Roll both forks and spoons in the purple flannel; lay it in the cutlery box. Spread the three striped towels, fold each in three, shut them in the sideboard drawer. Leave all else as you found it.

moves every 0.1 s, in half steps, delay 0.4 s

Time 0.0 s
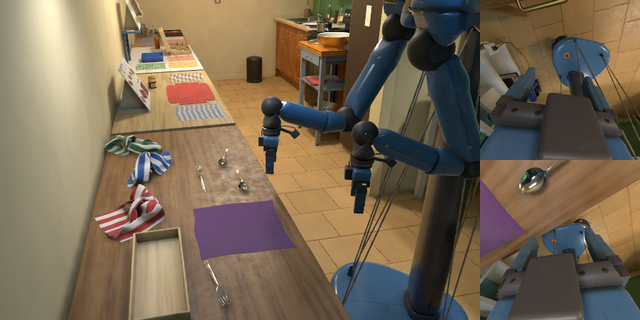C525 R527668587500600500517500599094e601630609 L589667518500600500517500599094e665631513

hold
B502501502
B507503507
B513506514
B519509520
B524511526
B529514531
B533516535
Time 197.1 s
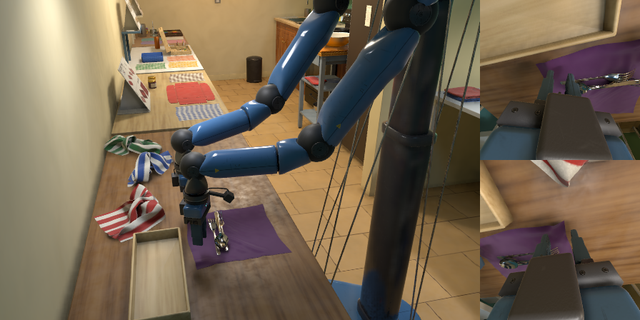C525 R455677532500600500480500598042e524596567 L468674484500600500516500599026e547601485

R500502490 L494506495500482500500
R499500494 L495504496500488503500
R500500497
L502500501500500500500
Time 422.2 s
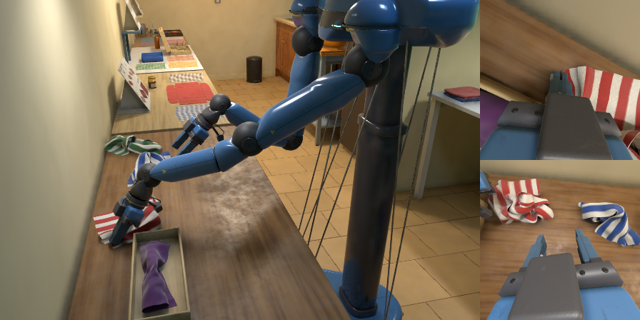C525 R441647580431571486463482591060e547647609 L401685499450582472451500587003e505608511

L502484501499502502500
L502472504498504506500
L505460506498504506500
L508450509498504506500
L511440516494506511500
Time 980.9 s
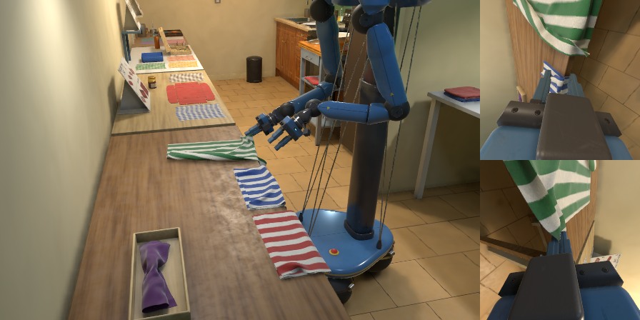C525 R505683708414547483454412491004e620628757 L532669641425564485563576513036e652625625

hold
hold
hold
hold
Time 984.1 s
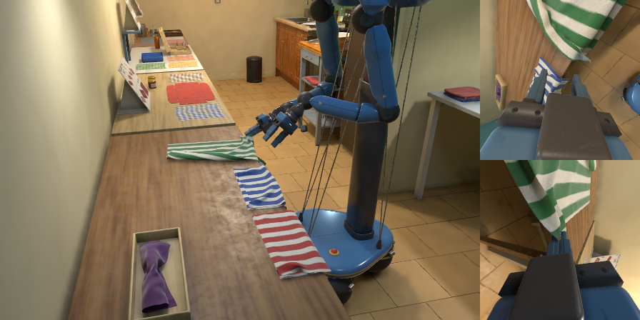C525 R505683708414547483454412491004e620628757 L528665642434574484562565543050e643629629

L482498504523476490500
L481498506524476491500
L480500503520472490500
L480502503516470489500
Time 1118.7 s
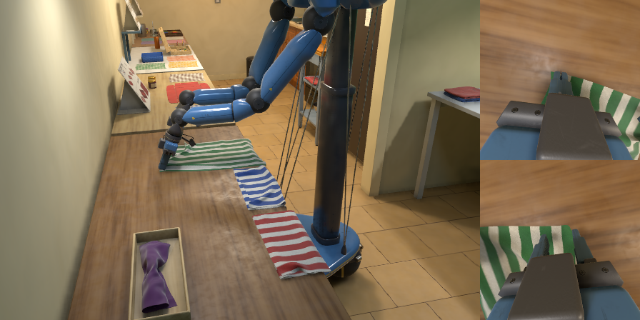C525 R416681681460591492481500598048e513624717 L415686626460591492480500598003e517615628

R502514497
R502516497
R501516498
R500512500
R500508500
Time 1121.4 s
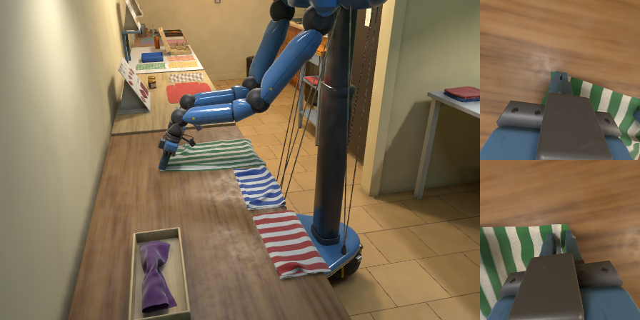C525 R417686680459591492481500598020e513624717 L415686626460591492480500598003e517615629

R500506503501500498505
R500506503501500498505
R500506503501500498505
R500506503501500498505
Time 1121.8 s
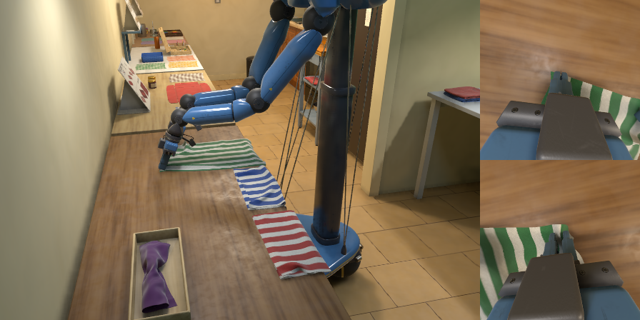C525 R417686680459591491480501598011e513624717 L415686627460591492480500598003e517615629

R501506506503500500505
R501506506503502500505
hold
R500506507503500500505
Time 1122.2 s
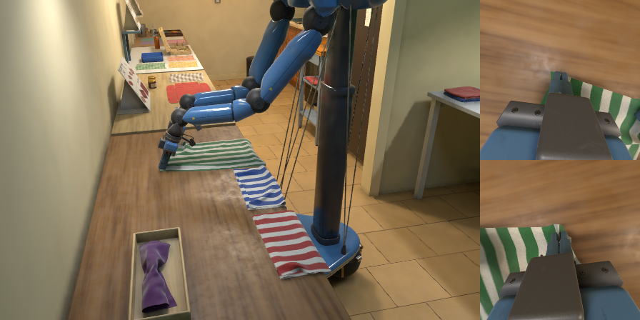C525 R417686680460591491480501598004e513624717 L415686627460591493480499598003e517615629

hold
R501506506
R502506504
R502506501
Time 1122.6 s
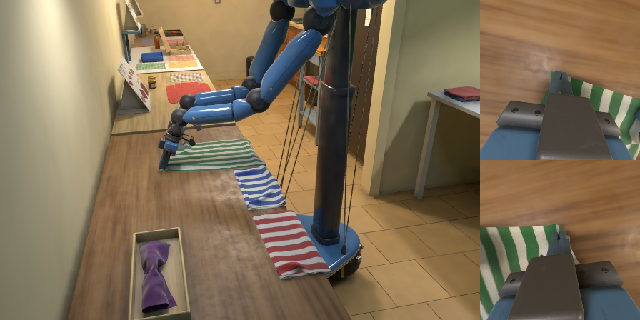C525 R417686679460591491480501598003e513624717 L415686627460591493480499598003e517615629

R502506501
R503506500501502498500
R501506498
R501506498
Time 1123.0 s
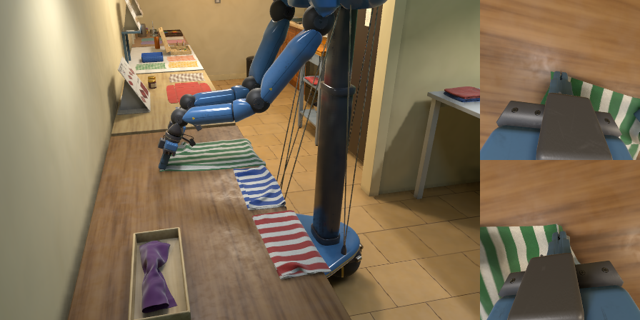C525 R417686679459591491480501598002e513624717 L415686627460591493480499598003e517615629

R502506497
R502506497
R501506496
R502506494
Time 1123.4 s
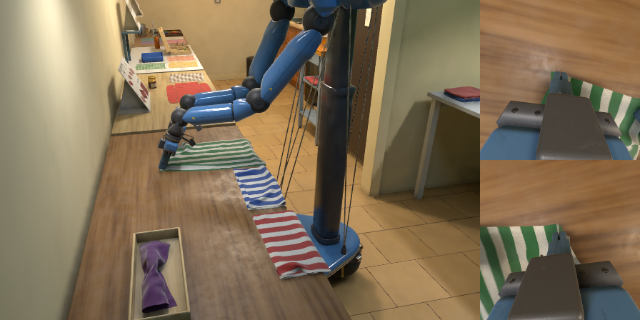C525 R417686678460591492480500598002e513624716 L415686627460591492480499598003e517615629

R502506494
R502506494
R502506494
hold
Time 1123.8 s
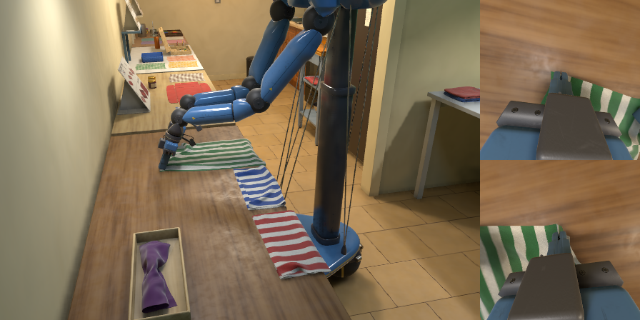C525 R417686678460591492481500598002e513624716 L415686627460591492480500598003e517615629

R501506496
hold
hold
R501506498
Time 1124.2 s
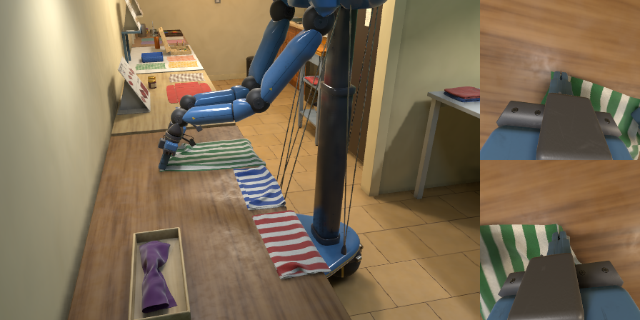C525 R418686676460591492481500598002e513623715 L415686627460591492480500598003e517615629

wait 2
R498504499500500500490 L501504498500500500490
R496504499
R489500502 L500500497
R483498502 L500498497
R480494500 L498494499
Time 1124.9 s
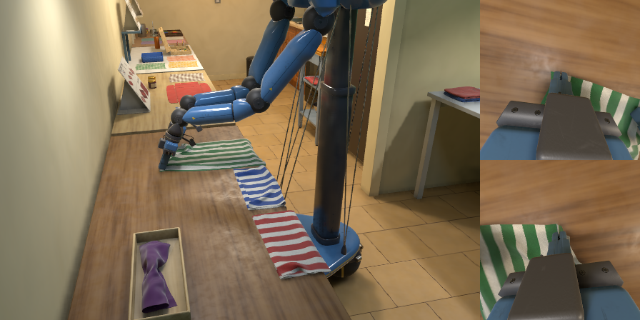C525 R418686676460591492481500598002e513623715 L415686627460591492480500598003e517615629

R478492499 L497492500
R478492499 L497494500
R480494497 L496494499
R480496497 L492496497
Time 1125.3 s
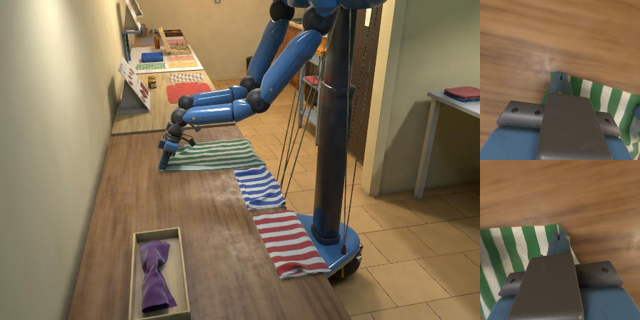C525 R415686676460591492481500598002e511623715 L415685626460591492480500598002e517616628

R480494497 L490496497
R487494498 L493494500499500502500
R497492498499500502500 L500488500
R509482502499500504500 L510476503499500504500
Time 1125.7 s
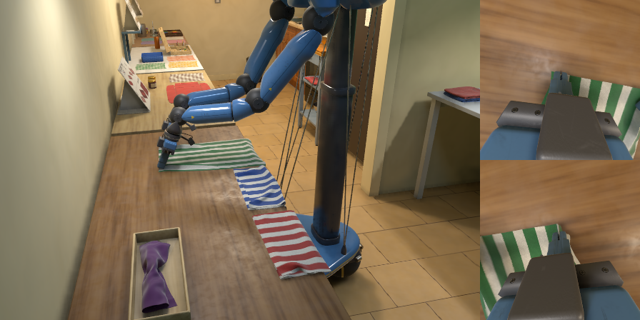C525 R410684676460591492481500598002e507620713 L414684626460591492480500598002e516615628

R518472503500500507500 L522464504498500509500
R522464504498500509500 L531456506498500509500
R526464505498500509500 L532452507500500507500
R528464506500500507500 L534454508498500506500
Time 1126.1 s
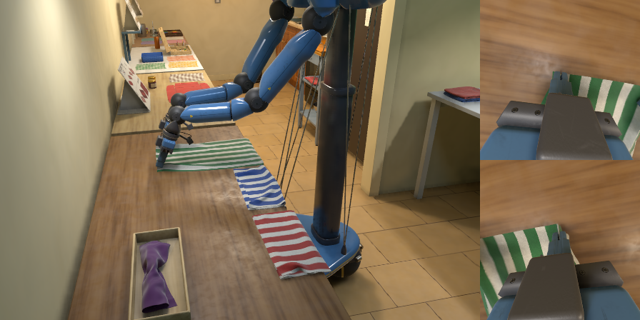C525 R408683675459591492481500598002e504618712 L413682626459591492480500598002e516614628

R528464506498500506500 L536456509498500506500
R532462507498500506500 L538454509500500507500
R535460506500500507500 L541454508500500507500
R535460506500500507500 L541456508498500506500
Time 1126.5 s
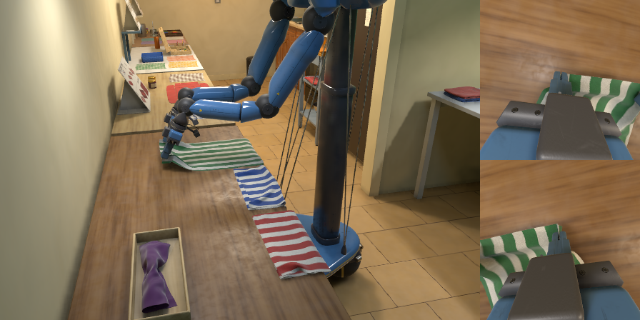C525 R413675676453588491481500598002e512623715 L420672627453588491480500598002e526621629

R532464507498500506500 L537460508498500506500
R524476505 L526472505
R512486504499500502500 L515486504499500502500
R504494501 L506496502
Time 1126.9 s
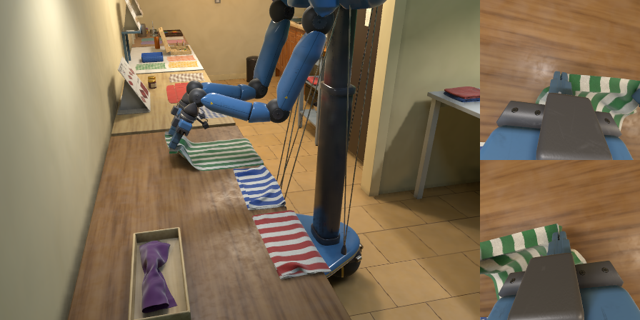C525 R420666678449585490480500598002e521627718 L429662629449585490480500598002e536626629

hold
hold
L500498500
hold
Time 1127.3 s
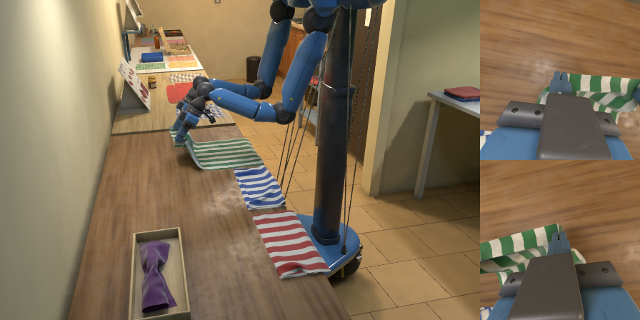C525 R425661679446584489480500598002e526629721 L434657630447584489480500598002e542628629

hold
hold
hold
hold
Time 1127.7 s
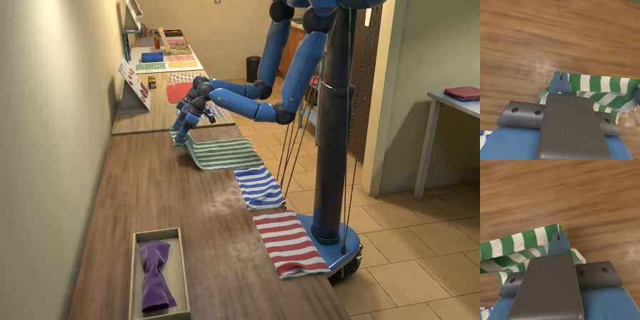C525 R425661679446584489480500598002e526629721 L434656630447584489480500598002e542628629

B496500500
B484500500
B468500499
R510492503 B457500499
B453500499
B456500499
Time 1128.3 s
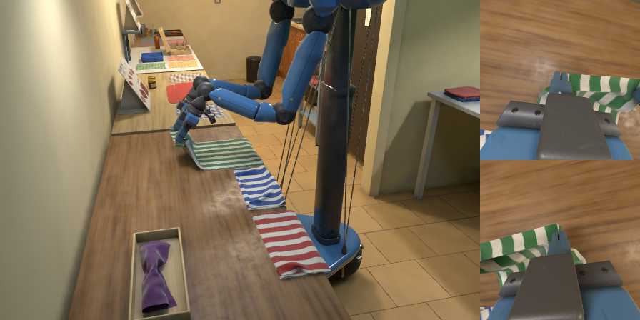C525 R426662679447584489480500598002e527629721 L435657630447584489480500598002e543628630

B467500499
B484500499
hold
hold
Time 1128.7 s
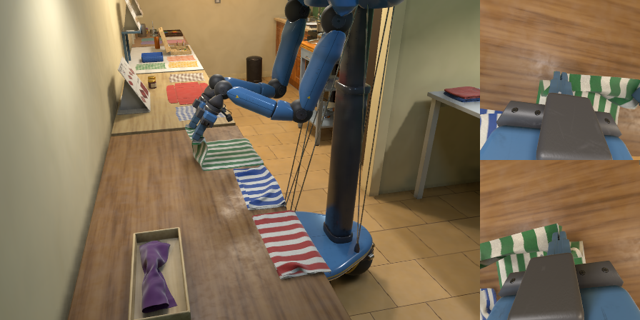C525 R446661683446584489481500598002e543629724 L455656635446584489481500598002e559628633

hold
hold
hold
hold
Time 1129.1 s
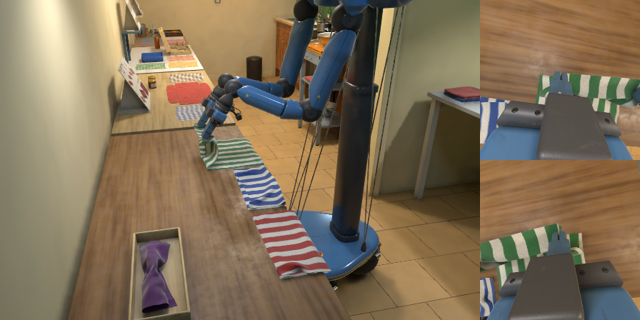C525 R451661685446584489481500598002e553629726 L460656636446584489481500598002e569628635

hold
hold
hold
hold
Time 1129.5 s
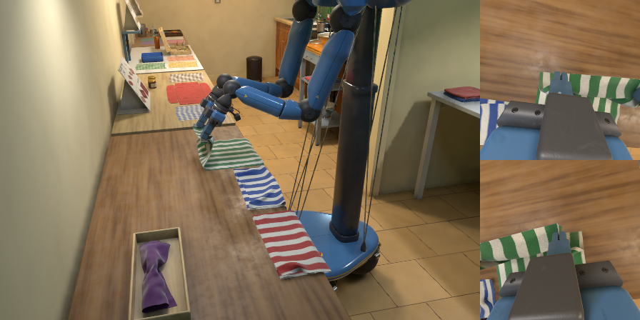C525 R452661685446584489481500598002e552629726 L460656636446584489481500598002e568628635

hold
hold
hold
hold
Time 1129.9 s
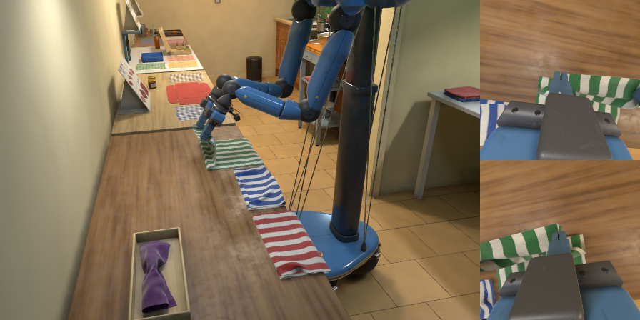C525 R451661685447584489481500598002e552629726 L459657636447584489481500598002e568628635

hold
hold
hold
R504492501 L504492501
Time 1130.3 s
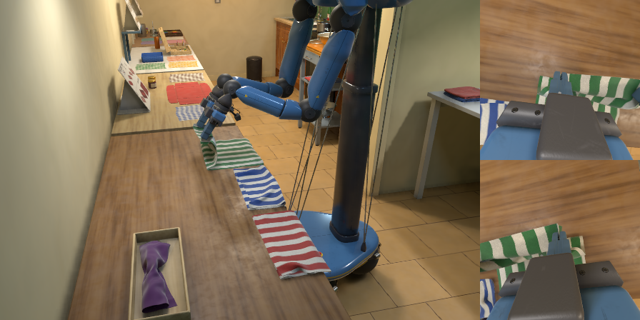C525 R451661685446584489481500598002e552629726 L460656636447584489481500598002e568628635

R506484499500500503500 L507484500500500503500
R510470500499500504500 L513470500499500504500
R514458501498500506500 L517458500498500506500
R522450501500500507500 L524452501500500507500
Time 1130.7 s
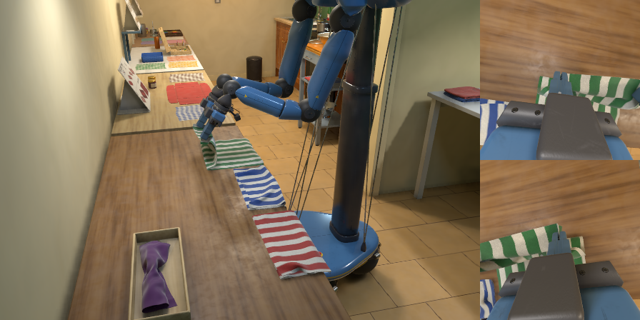C525 R451661685446584489481500598002e552629726 L460656636447584489481500598002e568628635

R528448503500500507500 L530448503498500509500
R532448504498500509500 L534446505498500509500
R534450505497500510500 L535450506498500509500
R538450509497500510500 L538450509497500510500
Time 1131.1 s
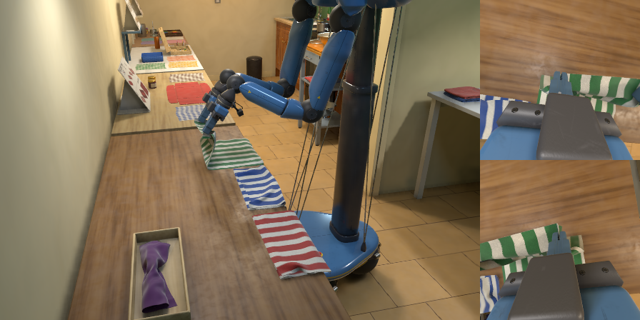C525 R454654685443582489481500598002e554630727 L463649636443582489481500598002e570629635

R543450510497500510500 L543450510497498510500
R546456509499500512500 L547456510499500512500
R550466510499500512500 L550466510497500510500
R552484511498500509500 L552484511498500509500
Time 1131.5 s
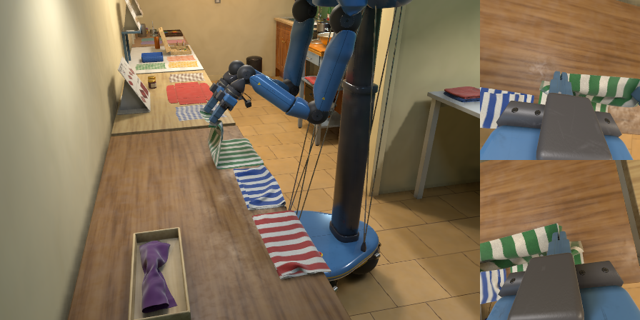C525 R461642686437577488481500598002e559631729 L471637637438577488481500598002e576630635

R553500512499500504500 L553500510498500506500
R554512511499500504500 L554512511499500504500
R557520510 L556520512
R559526512499498502500 L559526512500500503500
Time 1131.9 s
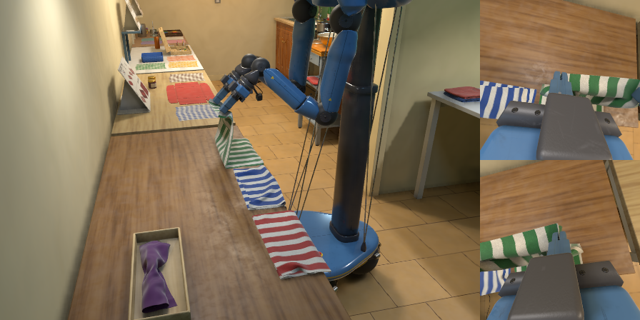C525 R472633688431571487481500598002e568632733 L482629640431571486481500598002e585632634

R559528512499498502500 L559526512
R556528512 L556526512499500502500
R553528512 L553530512
R552530511 L552532511501500498500
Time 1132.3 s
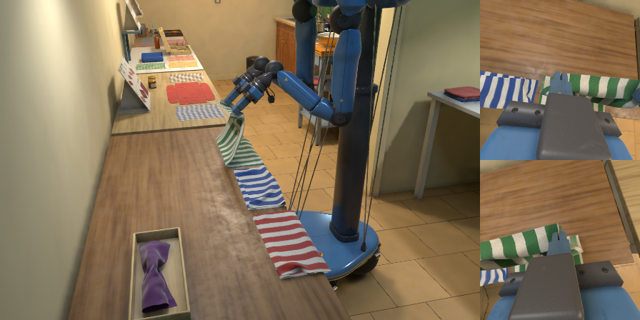C525 R486637691429569486480500598002e583632745 L496633642429569486481500598002e604632630

R551534508500500497500 L550534510
R548538509501500496500 L550536510500500497500
R547538510 L550538510501500496500
R543536510 L543536510
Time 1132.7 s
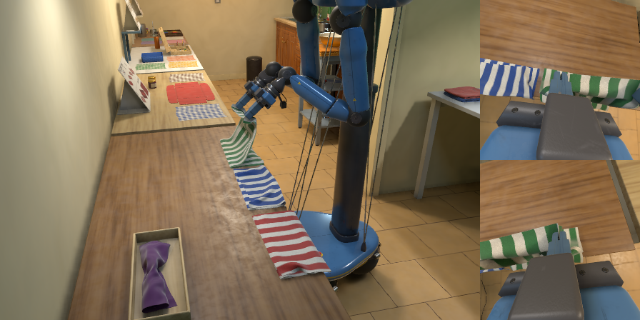C525 R497643693429569486480500598002e591630754 L507638644428568486480500598002e614630624

R537532508500500497500 L534532508
R526524505 L524524505
R515514504 L515514504501500498500
R506506502 L507508500
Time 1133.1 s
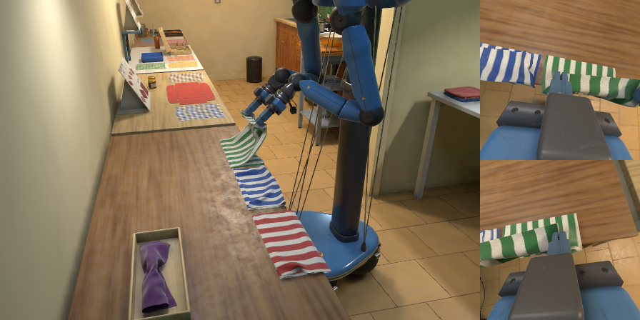C525 R508651695430570486480500598002e596626765 L518646647430570486480500598002e624627616

hold
L500500500
hold
hold
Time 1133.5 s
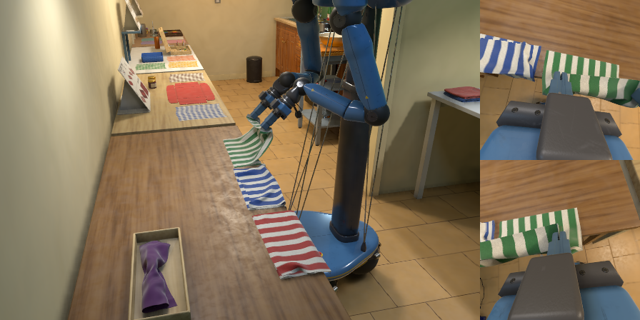C525 R513656696431571486480500598002e596624771 L523651648430571486480500598002e627624610

hold
hold
hold
hold
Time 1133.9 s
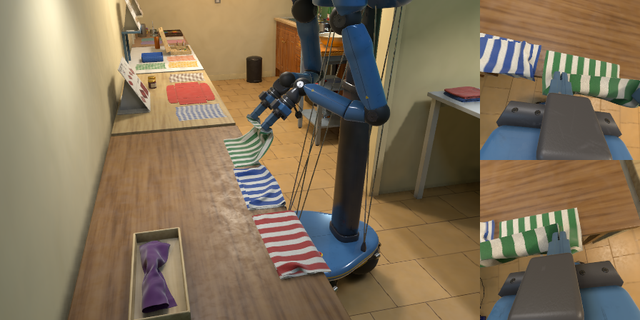C525 R513656696431571486480500598002e596623771 L523651648431571486480500598002e627624610

hold
hold
hold
hold
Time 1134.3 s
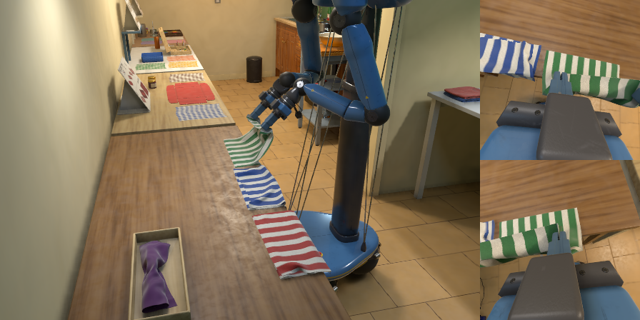C525 R513656696431571486480500598002e596624771 L523651648431571486480500598002e627624610

hold
hold
hold
R496502499501500498500 L496502499500500497500
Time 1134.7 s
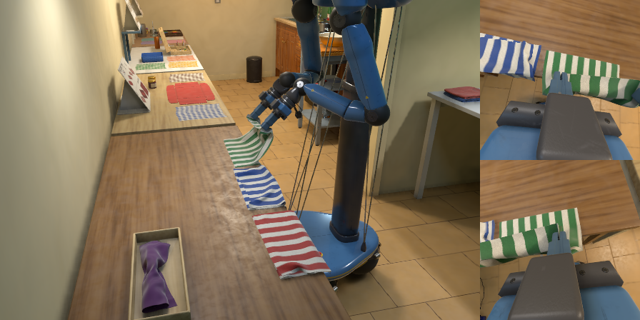C525 R513656696431571486480500598002e596624771 L523651648431571486480500598002e627624610

R491506498501500496500 L490506497
R484512495500500493500 L481514496502500494500
R476518495503500490500 L472520494503500490500
R469524494504500488500 L465526494502500487500
R468526493504500485500 L462530494504500485500
R468528493504500485500 L460532493504500485500
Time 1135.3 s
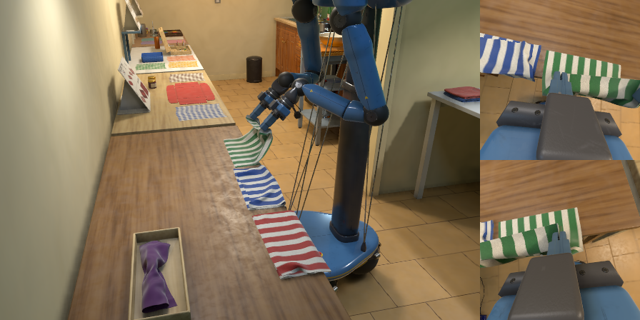C525 R512657696432572486480500598002e597624770 L521652647432572486480500598002e627625611

R466530495502500487500 L462532491502500487500
R468530493501500488500 L463534492501500488500
R469530494503500490500 L465534494501500488500
R469530494503500490500 L466534492503500490500
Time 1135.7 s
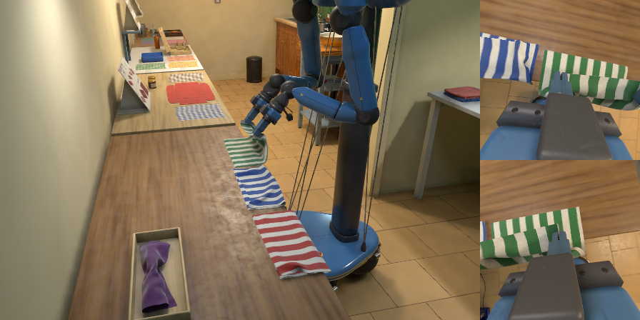C525 R505662695440579488480500598002e595628760 L513658646440579488480500598002e621628621

R468530493501500488500 L464534491503500490500
R468532493503500490500 L462536491503500490500
R468532493502500491500 L460538493502500491500
R468530493502500491500 L462536494500500493500
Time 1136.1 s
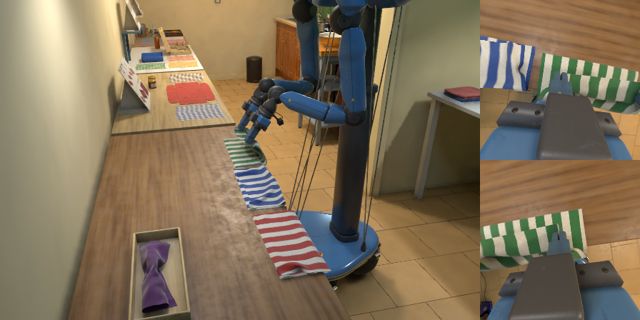C525 R497670693448585490480500598002e589631749 L504667644448585490480500598002e610631628

R469528494502500494500 L466532492500500493500
R475524494502500494500 L470528493502500494500
R479518494501500496500 L476524495501500496500
R482516497500500497500 L481520496501500496500
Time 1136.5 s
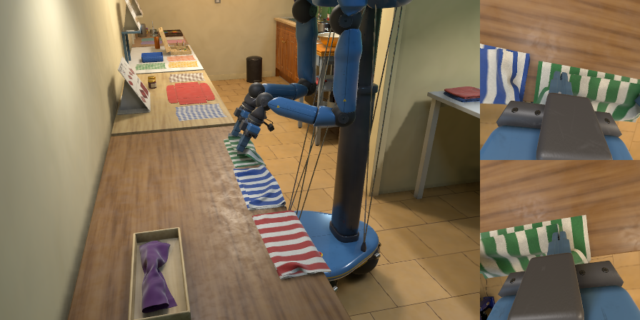C525 R489677691455589491480500598002e581632742 L495676642455589491480500598002e600633631

R484514498500500497500 L482518497
R487510498501500496500 L487514498501500498500
R491508498 L491510498501500498500
R496506499 L494504498
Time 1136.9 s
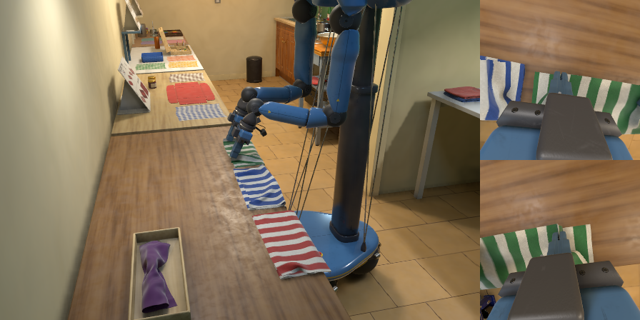C525 R484682690458590492480500598002e577633739 L490681641458590491480500598002e594633633

L498502499
hold
hold
hold
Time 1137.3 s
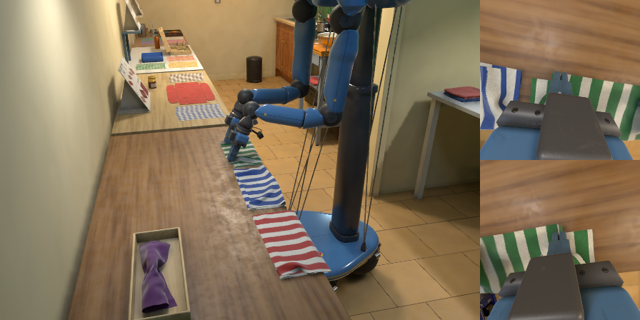C525 R482684690460591492480500598002e573633737 L487684640460591492480500598002e590632633

hold
R500502500 L500502500
R500504500 L502504501
R500506500 L502506501
R500506500
